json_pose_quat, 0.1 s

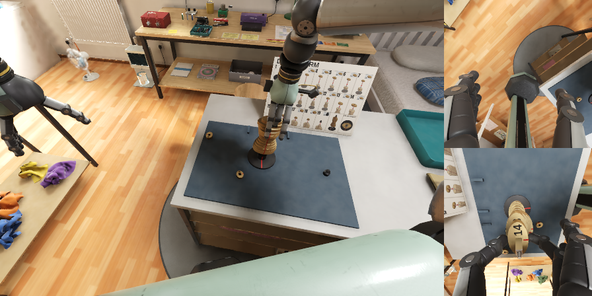R 526 -270 238, 0 6 -100, -95 31 2, 33, tips 0 -26 145, 23 78 145, 0 25 147, -23 82 144. L 496 344 331, 1 1 -100, 40 -92 0, 126, tips 0 76 145, 23 -74 147, 0 -74 147, -23 -74 147. Base. Camera 98 -14 678, 60 -11 -79, -19 -98 0
{"right": {"position": [0.526, -0.270, 0.238], "rotation": [0.020, -0.585, 0.810, 0.025], "gripper": 0.033, "thumb": [0.000, -0.026, 0.145], "index": [0.023, 0.078, 0.145], "middle": [0.000, 0.025, 0.147], "ring": [-0.023, 0.082, 0.144]}, "left": {"position": [0.496, 0.344, 0.331], "rotation": [0.002, -0.979, -0.206, -0.004], "gripper": 0.126, "thumb": [0.000, 0.076, 0.145], "index": [0.023, -0.074, 0.147], "middle": [0.000, -0.074, 0.147], "ring": [-0.023, -0.074, 0.147]}, "base": [0.000, 0.000, 0.000]}

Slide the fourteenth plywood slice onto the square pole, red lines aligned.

{"right": {"position": [0.527, -0.267, 0.239], "gripper": 0.035, "thumb": [0.000, -0.027, 0.145], "index": [0.023, 0.077, 0.145], "middle": [0.000, 0.026, 0.147], "ring": [-0.023, 0.081, 0.144]}}
